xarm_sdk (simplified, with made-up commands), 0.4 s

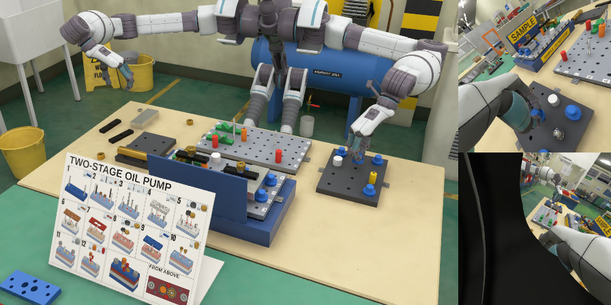R 671 -461 155, -15 0 -99, 4 100 0, 74, tips 22 11 154, 34 105 155, 9 105 155. L 746 490 82, 0 0 -100, -86 50 0, 12, tips 22 -40 153, 34 -72 155, 9 -73 154. Base. Camera 2013 506 877, -78 -29 -55, -35 94 -1
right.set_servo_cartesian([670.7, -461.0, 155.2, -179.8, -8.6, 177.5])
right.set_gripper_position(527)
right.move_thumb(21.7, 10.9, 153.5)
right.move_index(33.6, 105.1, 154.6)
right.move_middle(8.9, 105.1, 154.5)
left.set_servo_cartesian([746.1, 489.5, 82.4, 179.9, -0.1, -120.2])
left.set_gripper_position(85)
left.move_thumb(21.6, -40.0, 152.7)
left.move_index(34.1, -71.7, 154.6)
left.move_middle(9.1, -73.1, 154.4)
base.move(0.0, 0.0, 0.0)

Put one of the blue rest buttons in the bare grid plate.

right.set_servo_cartesian([670.7, -461.5, 155.1, -179.8, -8.6, 177.5])
right.set_gripper_position(528)
right.move_thumb(21.6, 10.4, 153.5)
right.move_index(33.6, 105.6, 154.6)
right.move_middle(8.8, 105.3, 154.5)
left.set_servo_cartesian([734.1, 439.2, 132.7, 179.6, -0.3, -126.3])
left.set_gripper_position(0)
left.move_thumb(22.6, -55.0, 148.7)
left.move_index(32.0, -63.7, 151.7)
left.move_middle(8.1, -65.0, 151.4)
base.move(0.0, 0.1, 0.0)
